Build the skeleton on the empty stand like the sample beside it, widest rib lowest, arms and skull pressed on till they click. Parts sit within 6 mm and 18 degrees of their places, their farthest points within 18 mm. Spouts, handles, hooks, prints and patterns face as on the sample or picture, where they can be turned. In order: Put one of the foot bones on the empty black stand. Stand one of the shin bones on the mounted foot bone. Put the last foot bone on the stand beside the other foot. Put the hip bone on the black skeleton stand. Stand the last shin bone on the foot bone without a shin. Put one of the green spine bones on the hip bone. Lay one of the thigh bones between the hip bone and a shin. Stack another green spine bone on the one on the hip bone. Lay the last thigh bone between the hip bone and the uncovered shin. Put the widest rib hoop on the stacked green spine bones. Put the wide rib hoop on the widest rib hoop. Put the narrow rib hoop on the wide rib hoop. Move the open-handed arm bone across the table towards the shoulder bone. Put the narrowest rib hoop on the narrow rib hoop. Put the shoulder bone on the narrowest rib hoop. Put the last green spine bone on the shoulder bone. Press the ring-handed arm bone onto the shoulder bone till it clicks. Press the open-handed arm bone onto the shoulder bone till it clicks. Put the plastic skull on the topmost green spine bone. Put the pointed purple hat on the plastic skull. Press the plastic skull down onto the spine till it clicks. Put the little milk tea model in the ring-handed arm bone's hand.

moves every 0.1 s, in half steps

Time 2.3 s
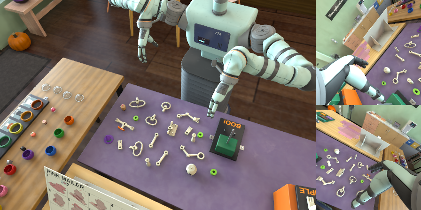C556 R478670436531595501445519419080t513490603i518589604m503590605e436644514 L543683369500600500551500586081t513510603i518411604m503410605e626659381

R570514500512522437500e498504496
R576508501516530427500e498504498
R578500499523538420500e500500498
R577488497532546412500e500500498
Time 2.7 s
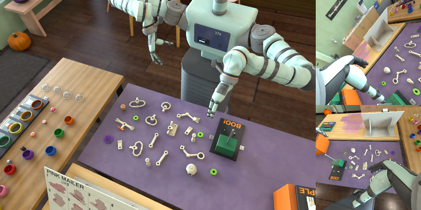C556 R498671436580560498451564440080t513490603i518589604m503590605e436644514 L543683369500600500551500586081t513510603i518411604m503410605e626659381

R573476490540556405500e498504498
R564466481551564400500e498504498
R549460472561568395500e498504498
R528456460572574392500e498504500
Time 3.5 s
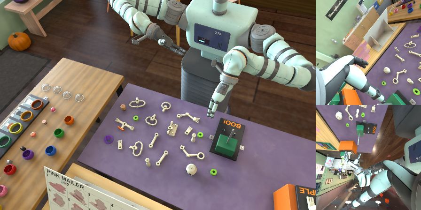C556 R501639410535465413578562506080t513490603i518589604m503590605e436644512 L543683369500600500551500586081t513510603i518411604m503410605e626659381

R404394423540574381500
R391422438540570381500
R387450456540566381500
R392478473542564381500e503494488
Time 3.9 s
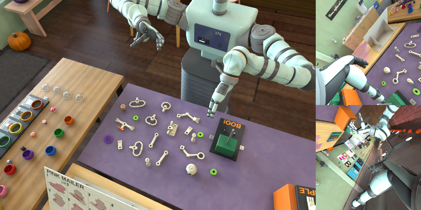C556 R475626396464499407592482465080t513490603i518589604m503590605e437641511 L543683369500600500551500586081t513510603i518411604m503410605e626659381

R405502490542562385500e503494486
R421522505539558393500e503494488
R438532521539556403500e505490490
R455538532540554411500e505490488
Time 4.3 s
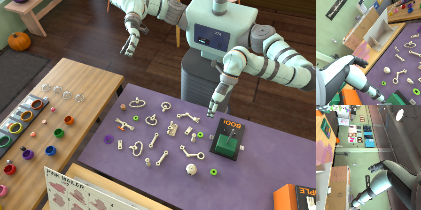C556 R458635399453561436535446423080t513490603i518589604m503590605e438639509 L543683369500600500551500586081t513510603i518411604m503410605e626659381

R470538540537552421500e505490488
R482536547536550431500e507488489
R492530551535546441500e507488491
R499522552532540451500e505490490
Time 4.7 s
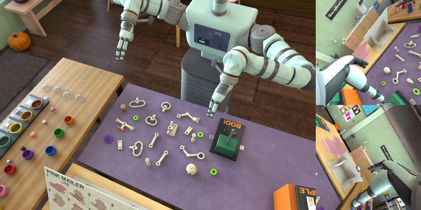C556 R455644410476592470480465408080t513490603i518589604m503590605e439637508 L543683369500600500551500586081t513510603i518411604m503410605e626659381

R504514549530536460500e505490490
R506510547527530468500e505492490
R508506541524524476500e505492490
R507502535520518482500e505492492
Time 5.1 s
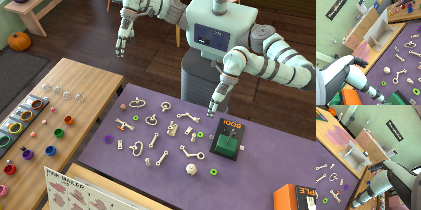C556 R457647419492599490457488411080t513490603i518589604m503590605e440635507 L543683369500600500551500586081t513510603i518411604m503410605e626659381

R508500529515514487500e503496494
R506498521511510491500e503498492
R503496512508506495500
R501496508
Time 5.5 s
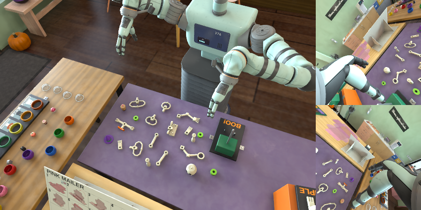C556 R458648424500600500449500414080t513490603i518589604m503590605e441634506 L543683369500600500551500586081t513510603i518411604m503410605e626659381

hold
hold
R502498502
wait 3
R504494504
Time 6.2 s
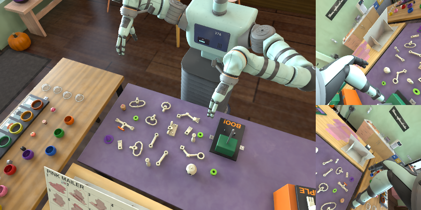C556 R458648424500600500449500414080t513490603i518589604m503590605e441634506 L543683369500600500551500586081t513510603i518411604m503410605e626659381

hold
hold
hold
hold
B501494502
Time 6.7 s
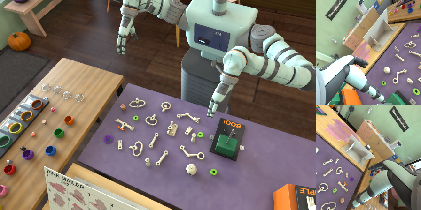C556 R458647424500600500449500414080t513490603i518589604m503590605e441633507 L543683369500600500551500586081t513510603i518411604m503410605e626659381

B503483504
B505470507
B506459510
B508451512
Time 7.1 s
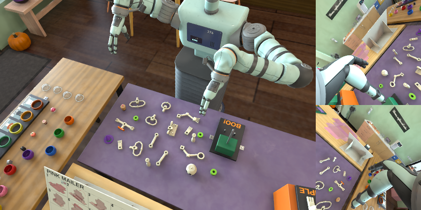C556 R450647426499600500451500413080t513490603i518589604m503590605e429634509 L535683373500600500549500587081t513510603i518411604m503410605e617659387

B509444514
B510440515
B510439516
B510440515
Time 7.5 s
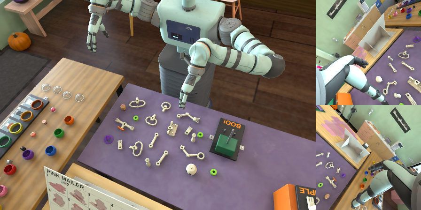C556 R427647431500600500455500411080t513490603i518589604m503590605e405633511 L515683381500600500545500589081t513510603i518411604m503410605e598659399

B509442514
B508448513
B507457511
B505467508
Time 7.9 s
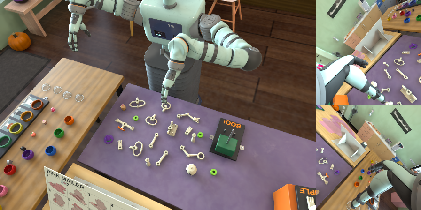C556 R405648434500600500459500409080t513490603i518589604m503590605e383633513 L495682389501600500541500591081t513510603i518411604m503410605e580659408

B503478505
B502490503
hold
hold
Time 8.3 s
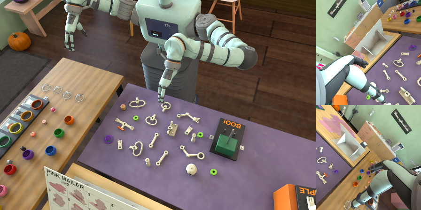C556 R404647434500600500460500408080t513490603i518589604m503590605e377633513 L494683389500600500541500591081t513510603i518411604m503410605e576659411

hold
hold
hold
hold
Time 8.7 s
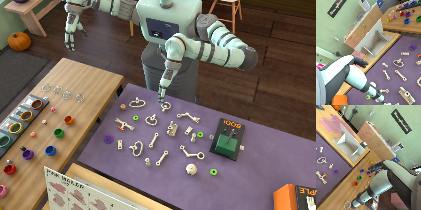C556 R403647434500600500460500408080t513490603i518589604m503590605e377633514 L494683389500600500541500591081t513510603i518411604m503410605e576659411

hold
hold
hold
R502504500e499508496 L502504502e500500500
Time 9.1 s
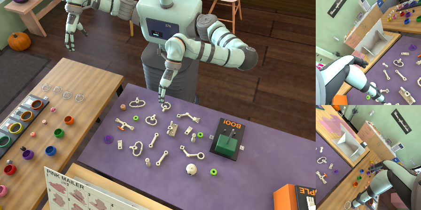C556 R404647434500600500460500408080t513490603i518589604m503590605e377633514 L494683389500600500541500591081t513510603i518411604m503410605e576659411

R498520500e497522493 L500520500e502504498
R496536499e494538491 L498536500e501516496
R498546498502500498500e492546488 L498546500502500498500e501526494
R500550498e492548490 L500550500e502532492
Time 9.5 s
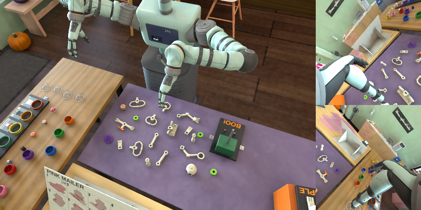C556 R403657433501600501460501408080t513490603i518589604m503590605e376641512 L493693389501600501541499591081t513510603i518411604m503410605e576662410

R502546500e492550490 L502546500e502536490
R501540504e492550490 L502542502e500538490
R501538504e490550488 L502540502e500538490
R501534504e492546488 L501534504e500536490
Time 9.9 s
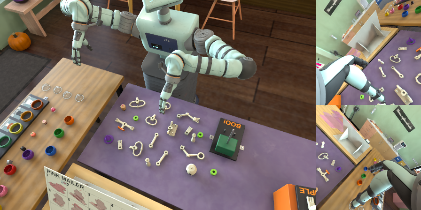C556 R403666433500600501460501408080t513490603i518589604m503590605e373652511 L493702389501600501541499591081t513510603i518411604m503410605e577670408

R501536504e492544488 L501534504e498536489
R503532505e494542489 L502530502e498534489
R503528505e494542489 L502528502e498534489
R503522505498500502500e494542487 L503524505500500502500e500534492
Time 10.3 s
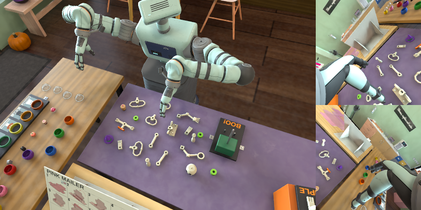C556 R403675433500600501460501408080t513490603i518589604m503590605e372661509 L494711389501600501541499591081t513510603i518411604m503410605e577677406

R503508507e498530489 L503508507498500502500e499522494
R502496509 L503494507e500506498
R503492507
hold
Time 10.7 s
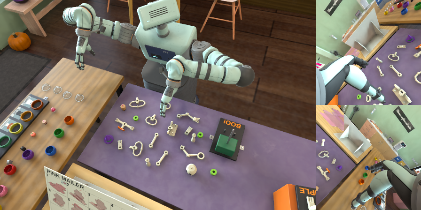C556 R403675434500600500460500408080t513490603i518589604m503590605e372664509 L494710390500600500541500591081t513510603i518411604m503410605e577679406

R502502502
hold
E493502
E470507
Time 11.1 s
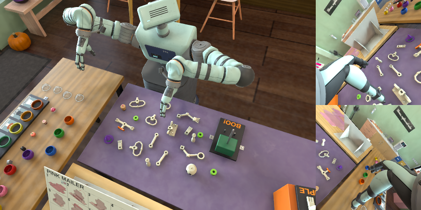C556 R403675434500600500460500408080t513490603i518589604m503590605e372664509 L494711389500600500541500591081t513510603i518411604m503410605e577679406

E438515
E409522
E396525
E404523
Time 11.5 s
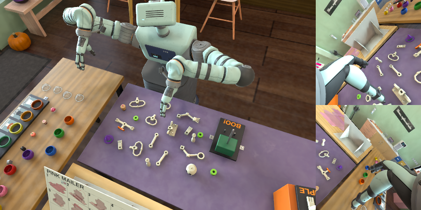C556 R403675434500600500460500408080t513490603i518589604m503590605e372664509 L494711390500600500541500591081t513510603i518411604m503410605e577679406

E431517
hold
L501498502
hold
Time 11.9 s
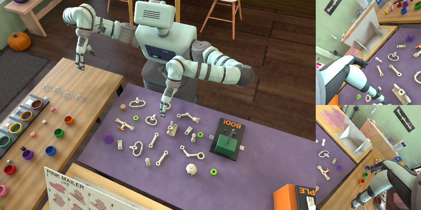C556 R403675434500600500460500408080t513490603i518589604m503590605e372664509 L494711389500600500541500591081t513510603i518411604m503410605e577679406

hold
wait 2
L498500501m500501500
L486508497500504500500t500494501i500506501m500506500
L471520492500508500500t500489501i500511501m500512500
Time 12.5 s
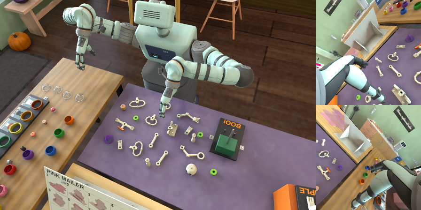C556 R403675434500600500460500408080t513490603i518589604m503590605e372664509 L492712389500600500542500591081t513509604i518413605m503412605e576680405

L456532485500514500500t500488501i500512501m500512500
L443542481500520500500t500488500i500511500m500512500
L434550479498526501500t500489500i500511500m500512500
L429554478498532501500t500488500i500510500m500512500
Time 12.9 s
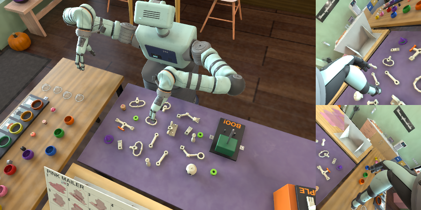C556 R403675434500600500460500408080t513490603i518589604m503590605e372664509 L480721385501600500555499584053t513494605i518428606m504428605e567688399

L429552478499534503500t500498500i500500499m500501500
L432550479499536503500t500492499i500504499m500502499
L436550478498536501500t500497500i500504500m500503500
L436548478499536503500t500497500
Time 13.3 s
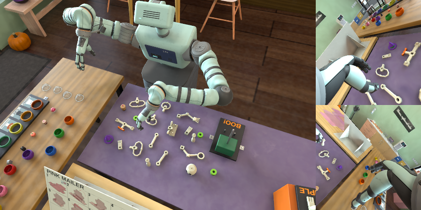C556 R403675434500600500460500408080t513490603i518589604m503590605e372664509 L465733379501600500575499566039t513486604i518434605m504434605e556700395

L436548480499536503500t500495500i500504500m500503500
L436548480499534503500t500499500i500501500
L434550479499534503500
L433550477498536501500
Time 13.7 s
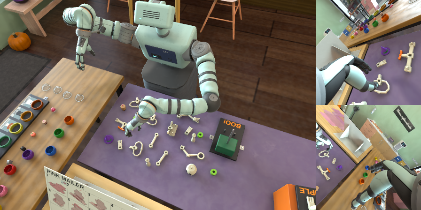C556 R403675434500600500460500408080t513490603i518589604m503590605e372664509 L450745374500600501590499544034t513484604i518437605m504437605e543711394

L431554477498534501500
L429556478499532503500
L436552478499526503500
L443546481499520503500
